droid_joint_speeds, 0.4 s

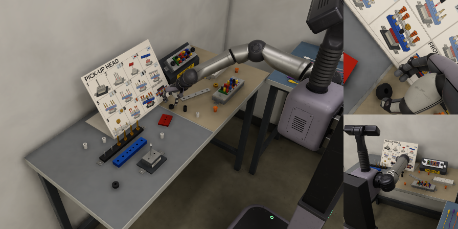R joints 102 -1 45 60 88 36 -116, 642 63 890, 0 0 -100, 99 15 0, 39, tips 13 13 104, 20 65 105, 6 66 105, -8 34 56. Torso joints 785. Base. Camera -160 941 1833, 51 -56 -65, -74 -67 0

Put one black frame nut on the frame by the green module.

[-0.07, -0.02, -0.03, -0.05, -0.05, -0.04, 0.05, 0.51, 0.000, 0.000, 0.000, 0.000, 0.000, 0.000, 0.000, 0.000, 0.000, 0.000, 0.000, 0.000, 0.000, 0.000, 0.000, 0.000]
